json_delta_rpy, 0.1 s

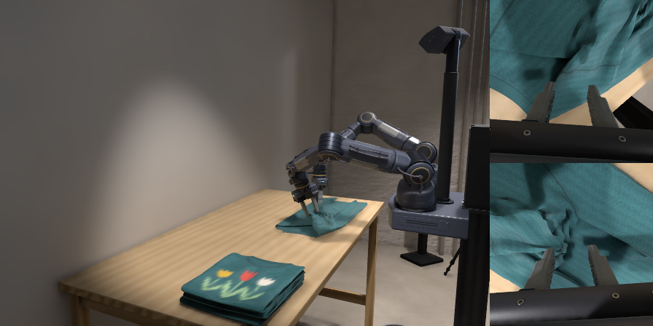R 536 -77 85, -4 11 -99, 59 -80 -11, 42. L 502 119 87, -28 -23 -93, -63 -69 36, 40. Base. Camera -111 1884 604, 47 -87 -16, -88 -48 0

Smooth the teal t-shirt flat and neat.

{"right": {"position": {"x": 2.0, "y": 5.6, "z": -2.4}, "rotation": {"roll": 0.2, "pitch": -0.1, "yaw": -4.0}}, "left": {"position": {"x": -0.3, "y": 1.6, "z": -4.5}, "rotation": {"roll": -1.3, "pitch": 1.0, "yaw": -1.6}}}
